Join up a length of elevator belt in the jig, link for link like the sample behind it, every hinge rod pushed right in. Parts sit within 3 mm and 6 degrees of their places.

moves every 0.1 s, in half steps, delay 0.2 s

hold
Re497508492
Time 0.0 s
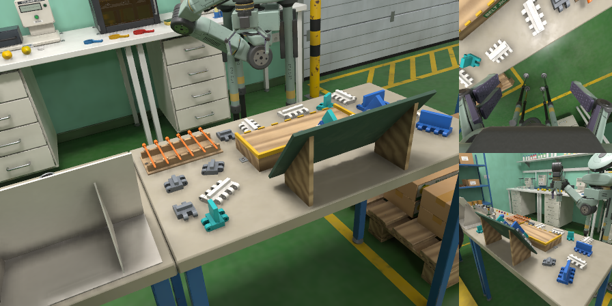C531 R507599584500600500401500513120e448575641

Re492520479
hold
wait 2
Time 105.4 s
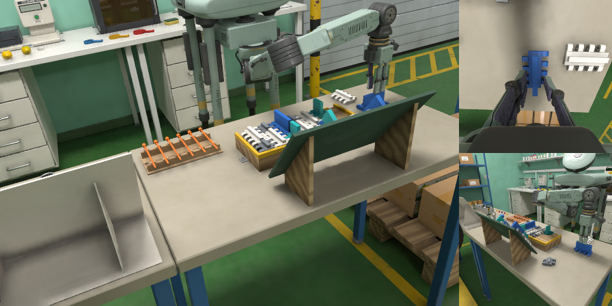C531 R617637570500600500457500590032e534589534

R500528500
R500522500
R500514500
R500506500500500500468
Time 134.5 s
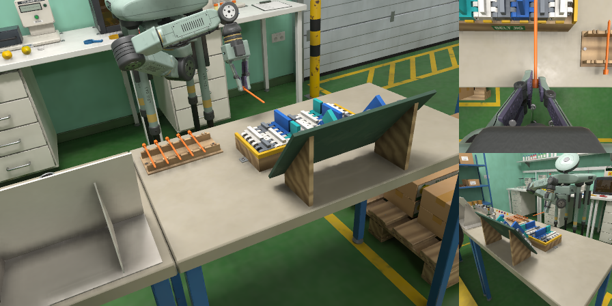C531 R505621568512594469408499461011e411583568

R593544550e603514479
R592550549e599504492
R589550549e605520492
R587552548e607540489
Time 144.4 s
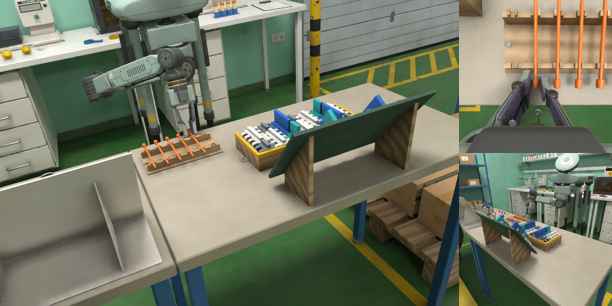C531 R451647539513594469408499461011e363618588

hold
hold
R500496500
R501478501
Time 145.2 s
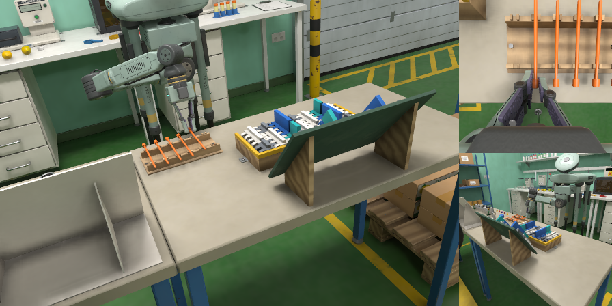C531 R452641540513594468408499461010e365613587

R583462546
R590462550
R590464550500500497500
R592472549
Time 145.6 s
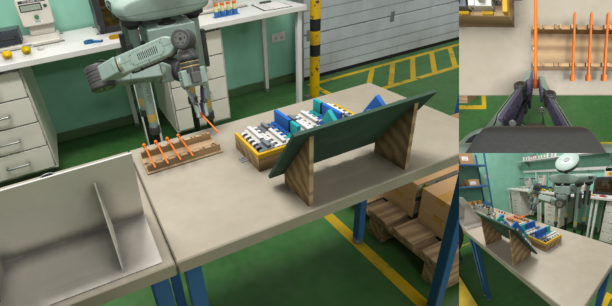C531 R467632548512594468408499461010e377602578

R596480553
R594490552
R597498555
R596508553
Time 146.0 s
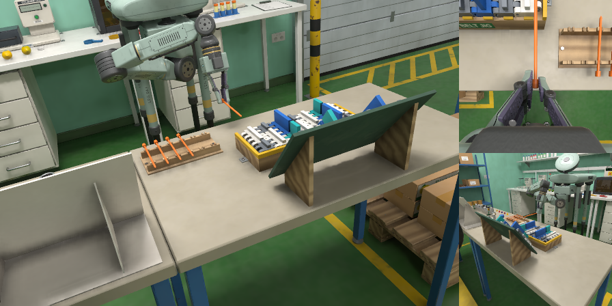C531 R486627559513594468408499461010e394591571

R594516552e596478473
R594522552e610506464
R594526552e614512468
R594528552e609502482
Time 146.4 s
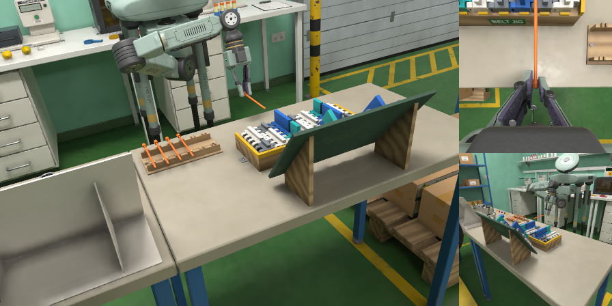C531 R506628570513594468408499461010e415586565

R590530550
R583536546
R576544537e586520494
R555536512e563544486
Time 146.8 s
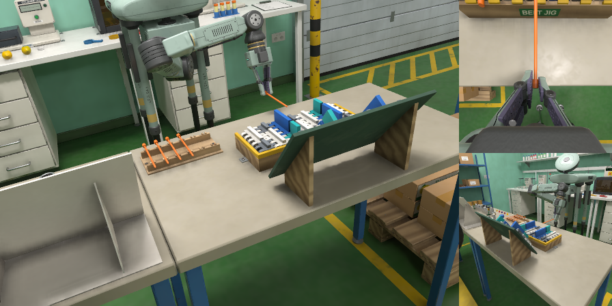C531 R525634581512594468408499461010e437586563

R538522489e536544485
R518508487e514520494
R506502494
hold
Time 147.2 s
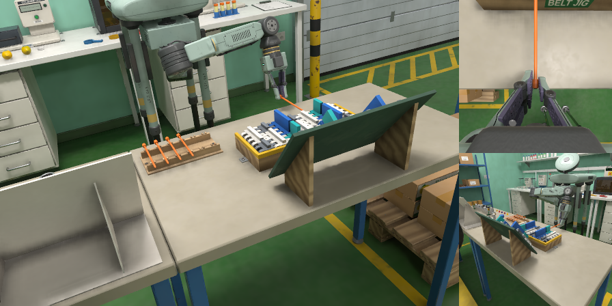C531 R535641582513594469408500461010e447592561

hold
R500500497
R501502496501498499500
R503502494
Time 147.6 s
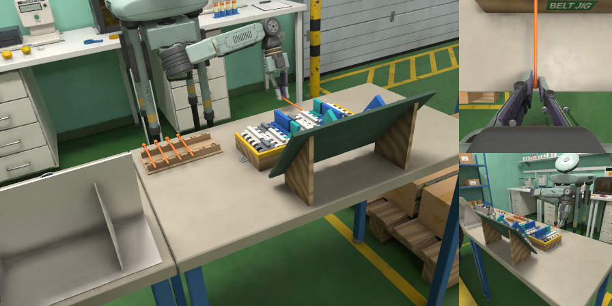C531 R536641582513594468408500461010e447592561

R504500493
R504500490
R504500490
R504500490
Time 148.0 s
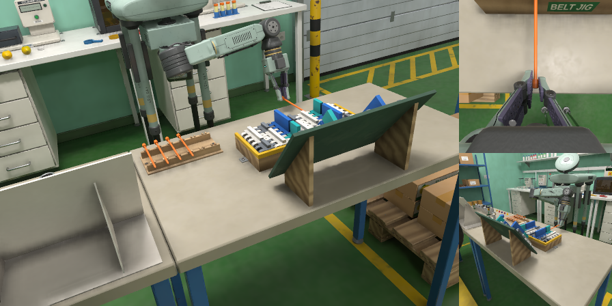C531 R536641581514594469408501460010e446593561

R504500490
R504500490
R504500490
hold
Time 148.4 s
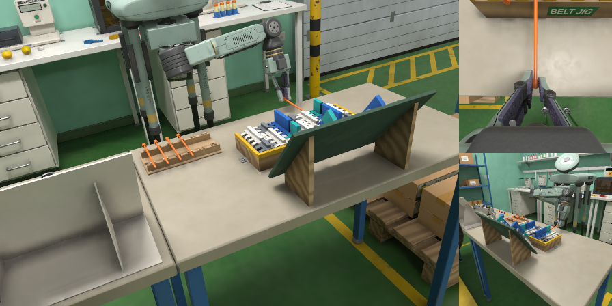C531 R537641579514594469408501460010e446593561

hold
hold
R507500481
R515500464
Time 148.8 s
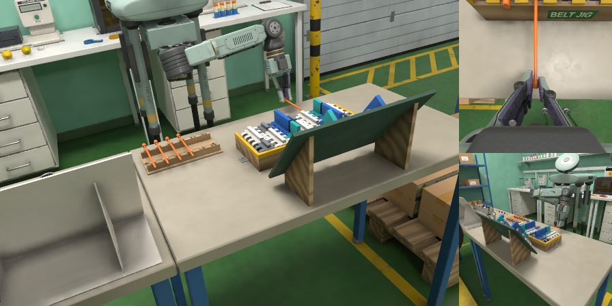C531 R537641578514594469408501460010e446594561

R519500454
R519500454
R519500454
R519500454
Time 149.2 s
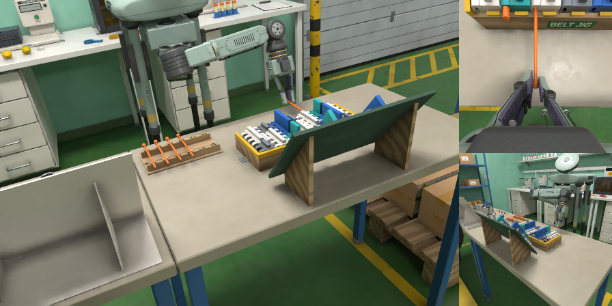C531 R540641571514594469408501460010e447595561

R519500454
R519500454
R520500453
R519500454
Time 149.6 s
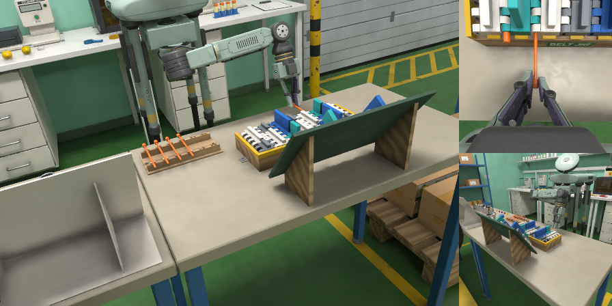C531 R544641561514594469408501460010e449596561

R519500457
R518500461500500500513
R511500474
hold
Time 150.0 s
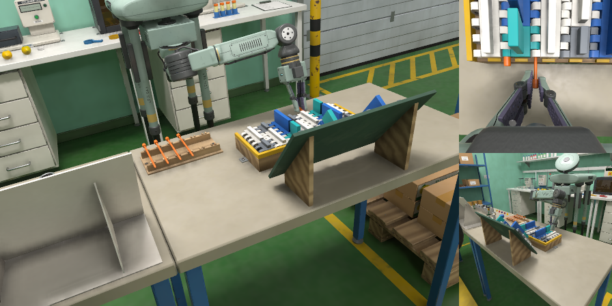C531 R548641552514594469408500460010e452597561

hold
R499498504
R493500519
R485500536
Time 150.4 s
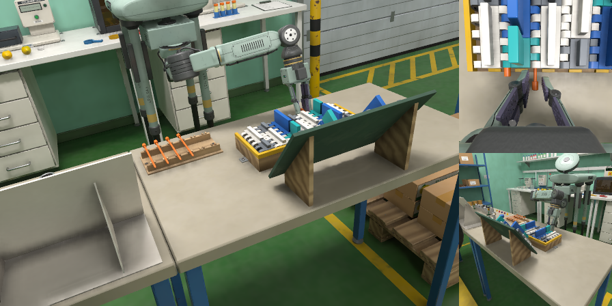C531 R549641550514594470408500460024e452597561

R478500546
R477500542
R478500523
R479500505
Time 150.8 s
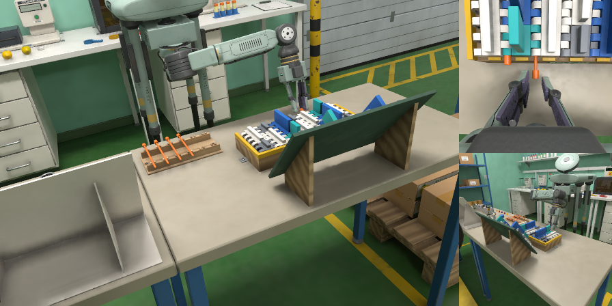C531 R546641557514594469408501460024e449596561

R483500492500500500500
R490502485
R500502477
R507500473
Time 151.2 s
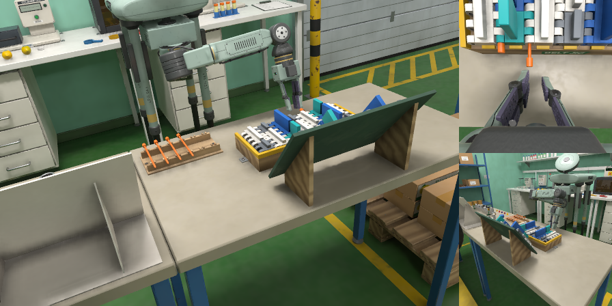C531 R542641558514594469408501460024e445596560

R511500474
R511500477
R508500483
R504500490
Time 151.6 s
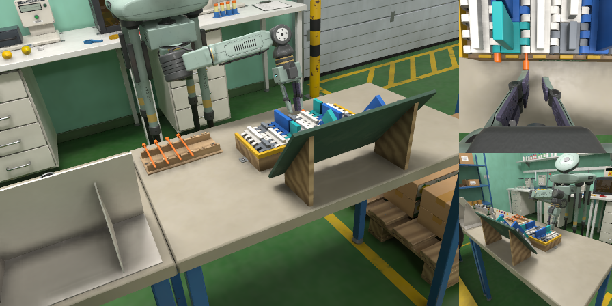C531 R543641553514594469408501460024e446596560

R501500496
hold
hold
R476496508e482504496
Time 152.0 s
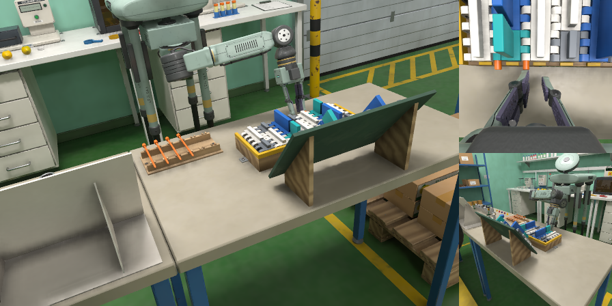C531 R544641551514594469408501460024e447597560

R449492512
R418488502
R398486488
R386486480
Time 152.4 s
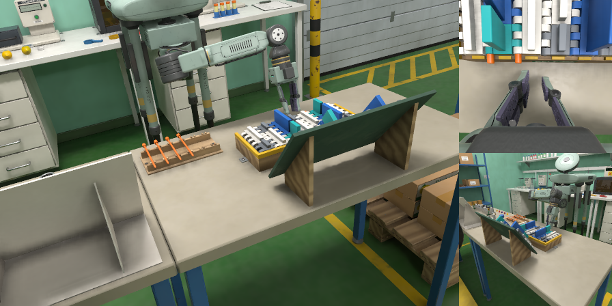C531 R535640552514594469408501460024e438597559

R388486481
R386488480
R386490480
R385492478e396518528
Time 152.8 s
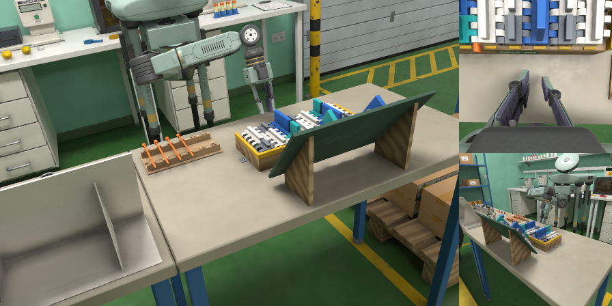C531 R512637548515594469408501460024e415597561

R384492480e396524533
R386494480e402526539
R386498480500502503500e405526544
R386500480
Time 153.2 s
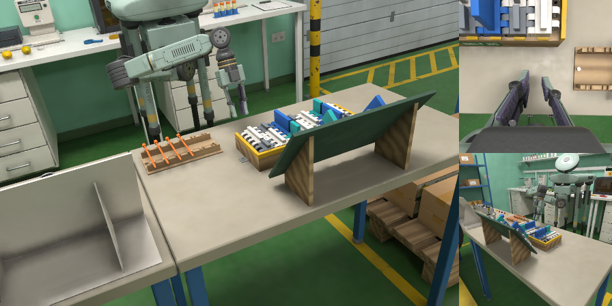C531 R489635544515594469408501460024e393602567

R386502480
R385504478
R389504480
R389506480
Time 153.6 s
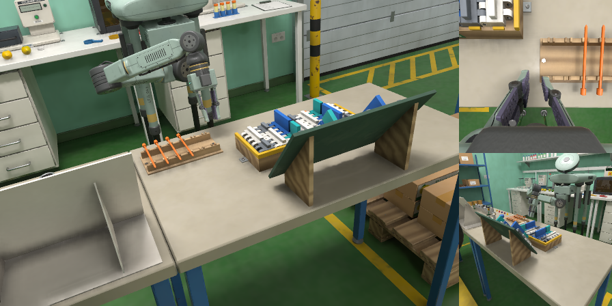C531 R466636539514594468408500460024e374608579

R394508481
R419516486
R446524490
R476520496
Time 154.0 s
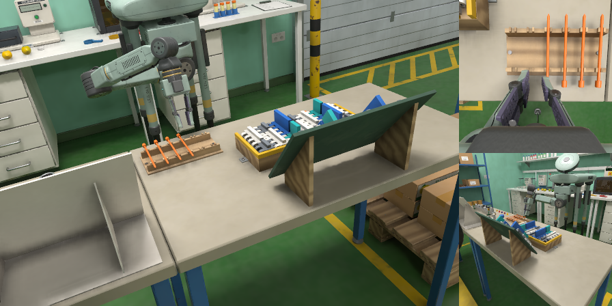C531 R445637535514594469408500460024e362616591

hold
hold
hold
hold
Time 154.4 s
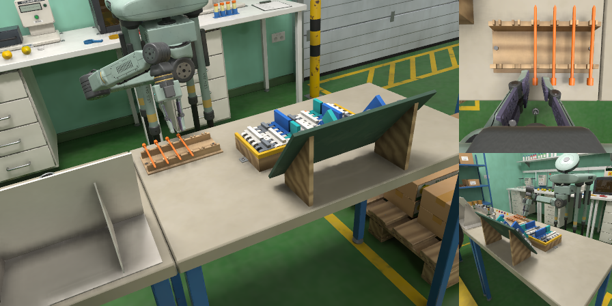C531 R442640535513594469408500461024e360618593

R500512500
R500524500
R500530500
R501526499
R501518499
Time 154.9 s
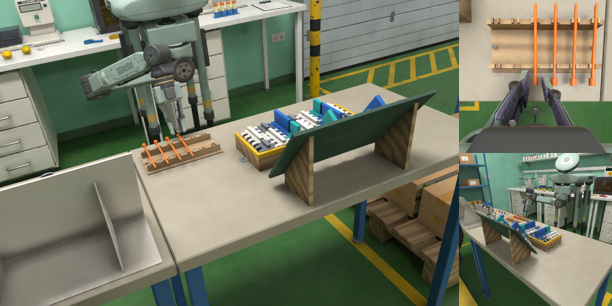C531 R442643535513594469408500461024e359620593

R500510500
hold
hold
R500500500500500500476
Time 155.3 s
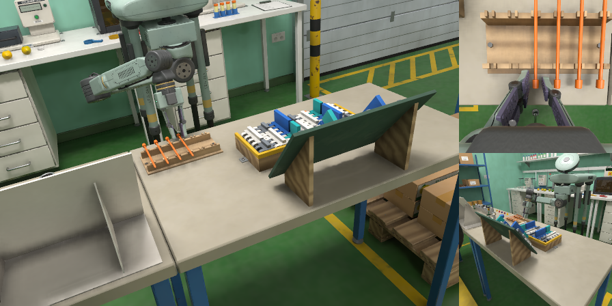C531 R442646535513594469408500461024e359621594

hold
hold
hold
hold
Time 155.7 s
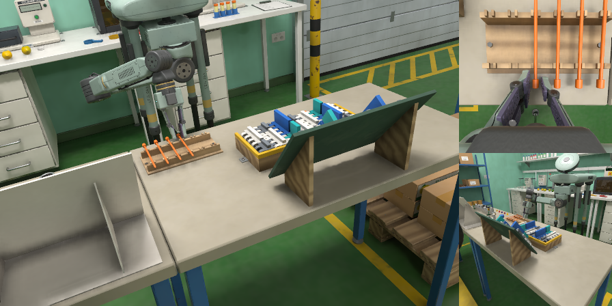C531 R442646535513594469408500461013e359621594

hold
hold
hold
R500496500
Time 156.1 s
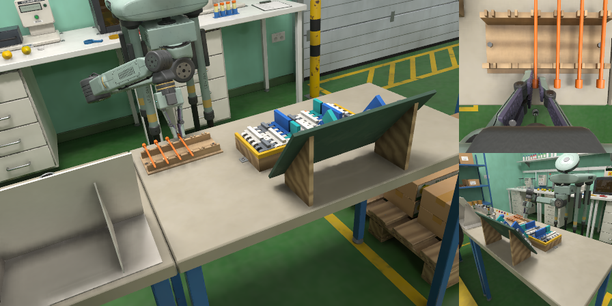C531 R442646535513594469408500461011e359621594

R503478503
R513460507
R540454522
R569458538
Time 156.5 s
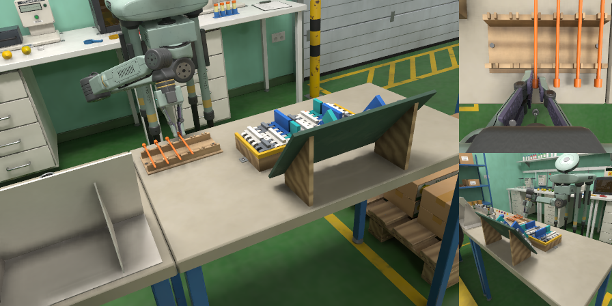C531 R443642536513594469408500461010e360619593

R587464548e544458451
R594466552
R597468555
R599470556
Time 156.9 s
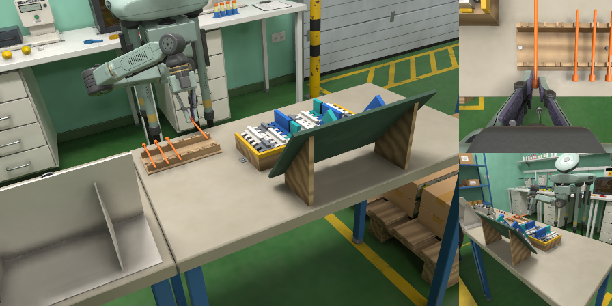C531 R459634545513594468408499461010e369609584

R597474555
R600476554
R599490556
R602504556
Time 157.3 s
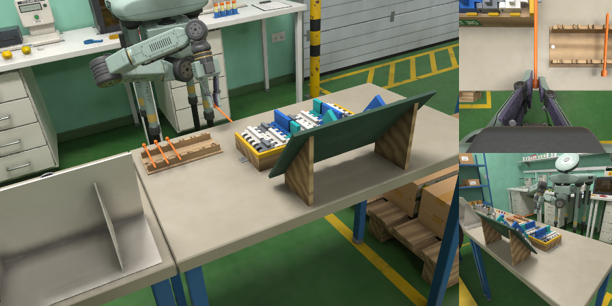C531 R479629556513594468408499461010e385597574

R602516556
R597520555
R597526555e603480471
R596532553e614512462
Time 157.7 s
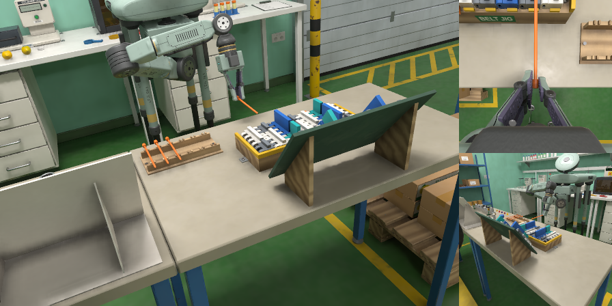C531 R500631568513594468408499461011e405588567

R593540550e612522467
R583542541
R564532517
R544518495
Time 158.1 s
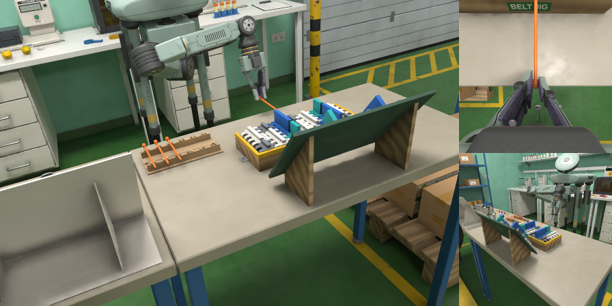C531 R518638578513594469408499461011e428590562

R521508487
hold
hold
hold
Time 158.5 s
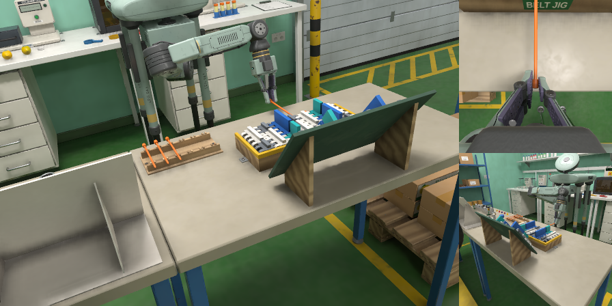C531 R524641577513594469408500461011e433590561

hold
R500502497
R503502494499498499500
R503502491
R503500491
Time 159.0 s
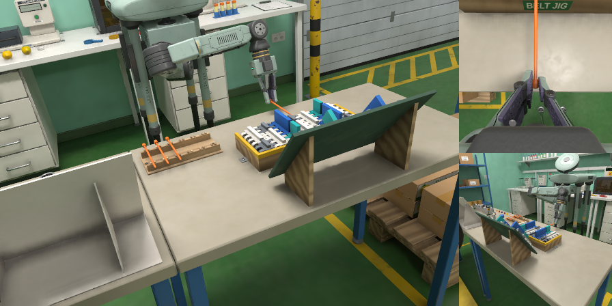C531 R524641577514594468408500460011e433590561

R504500490
R504500490
R504500490
R504500490
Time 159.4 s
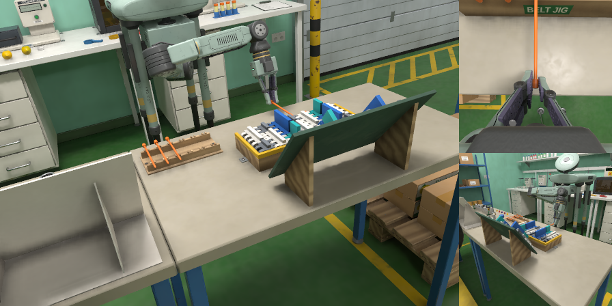C531 R525641575514594468408500460011e433591561

R504500490
R505500491
hold
hold
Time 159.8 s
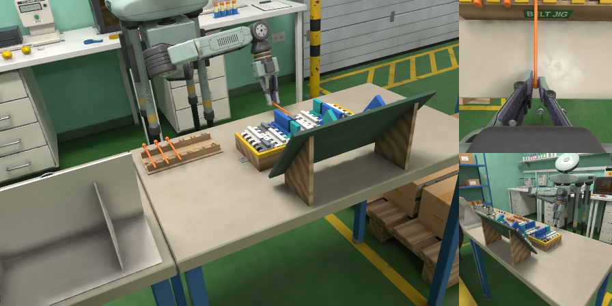C531 R526641573514594468408500460011e433591561

hold
R505500483
R513500466
R517500456
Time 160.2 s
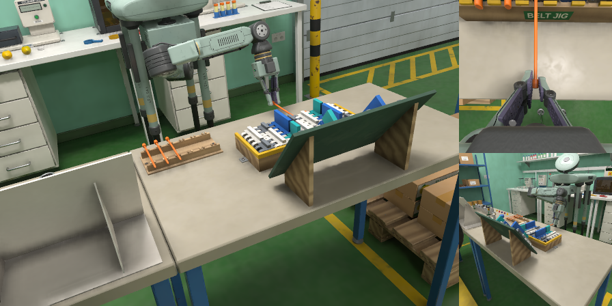C531 R526641572514594468408500460011e433591561

R519500454
R520500453
R520500453
R519500454
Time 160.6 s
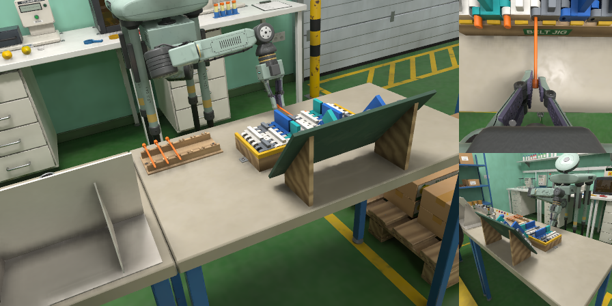C531 R530641562514594469408500460011e434593560

R519500454
R519498454
R520500453
R519500457
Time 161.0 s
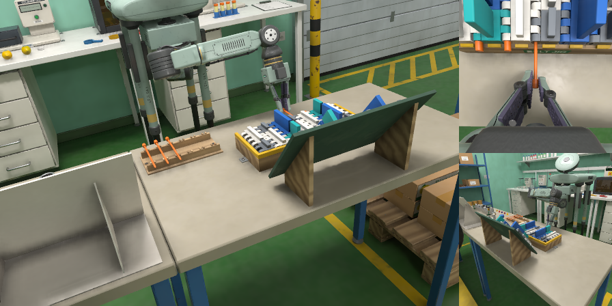C531 R534641553514594469408500460011e437594560

R516500460500500500513
R509500476
R504500490
hold
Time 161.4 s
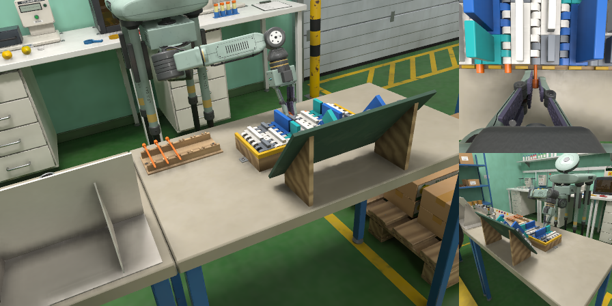C531 R538641545514594469408500460016e440595560

R499500504
R492500520
R484500537
R478498546
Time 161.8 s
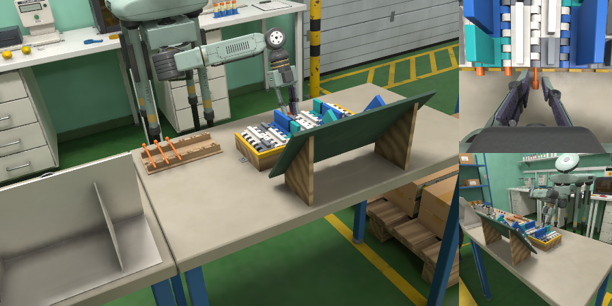C531 R537641546514594469408500460024e439595560

R478500540
R478500523
R479502505e480506498
R483502492500500500500e484510496
